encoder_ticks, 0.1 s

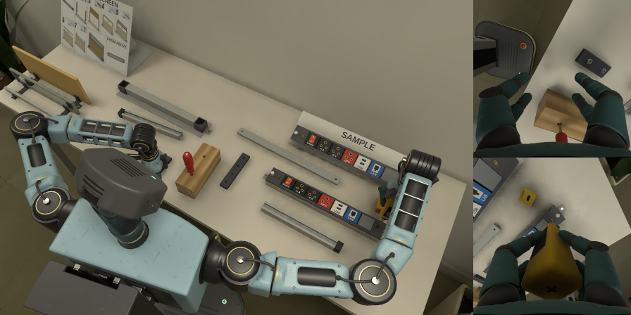R joints 92 86 -81 78 -93 101 -44, 409 -583 921, 0 -1 -100, -82 -57 1, 18, tips 18 -18 130, 19 16 130, -19 16 130, -19 -17 129. L joints 94 53 -104 128 -95 80 91, 361 158 810, 0 0 -100, 96 27 0, 66, tips 19 41 131, 19 -41 131, -19 -41 131, -19 41 131. Torso joints 593. Base. Camera -153 -324 1902, 51 19 -84, 30 -95 -3
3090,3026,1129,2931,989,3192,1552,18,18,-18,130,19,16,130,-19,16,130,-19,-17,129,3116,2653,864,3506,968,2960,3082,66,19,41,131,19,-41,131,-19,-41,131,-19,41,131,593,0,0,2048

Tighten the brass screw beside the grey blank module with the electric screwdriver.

3087,3025,1127,2927,989,3188,1544,3,18,15,111,22,-31,88,-16,-32,86,-16,30,83,3116,2650,864,3504,969,2960,3082,66,19,41,131,19,-41,131,-19,-41,131,-19,41,131,592,0,0,2048
